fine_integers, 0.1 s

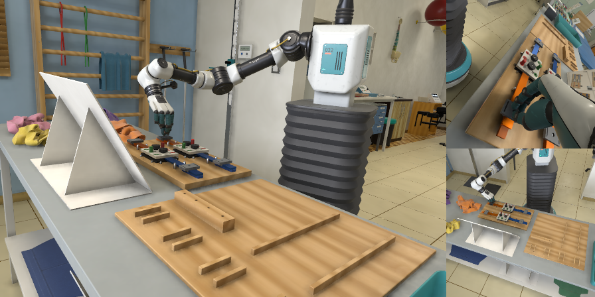R 417 -513 65, -1 0 -100, 34 94 0, 1, tips 15 37 125, 24 51 125, 7 55 125, -10 40 66, -21 39 59. Base. Camera 1361 285 315, -84 -48 -24, -51 86 7
41724,-51279,6453,-5368,-30904,33,87,1508,3681,12454,2393,5072,12508,661,5464,12535,-988,4046,6574,-2137,3899,5947,0,0,0

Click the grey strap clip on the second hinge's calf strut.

41745,-51282,6431,-5368,-30905,31,0,1508,4180,12454,2386,5021,12496,661,5123,12532,-989,4029,6536,-2108,3901,5962,-9,-7,-4
